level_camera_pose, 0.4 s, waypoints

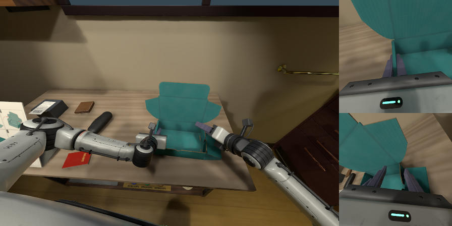R 169 455 352, -33 53 78, 77 63 -10, 64. L -64 514 379, 10 57 82, 99 0 -12, 9. Base. Head 12 45. Camera 546, 0 71 71, 100 0 0
R542614338467553578577563490064 L484628345510557582599500488009 B500500500 E500500

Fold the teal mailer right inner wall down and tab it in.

R540617339488562578594533488056 L484631345509556582599500489009
